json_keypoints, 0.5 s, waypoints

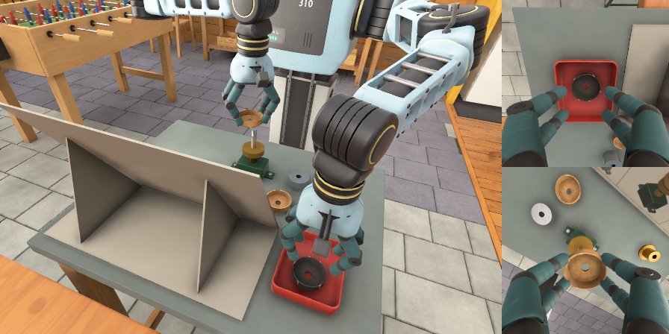R 407 32 161, -1 -1 -100, 65 -76 0, 40, tips 19 -28 131, 19 28 131, -19 28 131, -19 -28 131. L 617 261 81, 0 0 -100, 10 -100 0, 48, tips 18 32 131, 19 -32 131, -19 -32 131, -19 32 131. Base. Camera 900 278 458, -70 -34 -63, -46 89 3
{"right": {"points": [407.7, 32.8, 280.6, 387.2, 54.1, 160.6, 426.2, 9.0, 160.7], "thumb": [18.8, -28.2, 130.5], "index": [18.6, 27.7, 130.8], "middle": [-18.6, 27.7, 130.6], "ring": [-18.6, -28.2, 130.9]}, "left": {"points": [616.5, 261.7, 200.5, 620.0, 227.7, 80.6, 613.5, 295.2, 80.4], "thumb": [18.3, 31.9, 131.2], "index": [18.6, -32.2, 130.9], "middle": [-18.6, -31.8, 131.1], "ring": [-18.6, 31.6, 130.7]}, "base": [0.0, 0.0, 0.000]}

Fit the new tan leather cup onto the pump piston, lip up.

{"right": {"points": [405.9, 44.5, 269.1, 391.0, 61.0, 149.1, 419.9, 27.6, 149.1], "thumb": [18.1, -15.9, 127.5], "index": [18.6, 6.6, 124.7], "middle": [-18.6, 7.5, 124.6], "ring": [-18.6, -7.1, 124.9]}, "left": {"points": [616.7, 260.5, 203.0, 619.8, 226.5, 83.0, 613.2, 294.0, 82.9], "thumb": [18.2, 31.8, 131.2], "index": [18.6, -32.0, 130.9], "middle": [-18.6, -32.3, 131.0], "ring": [-18.6, 31.2, 130.7]}}
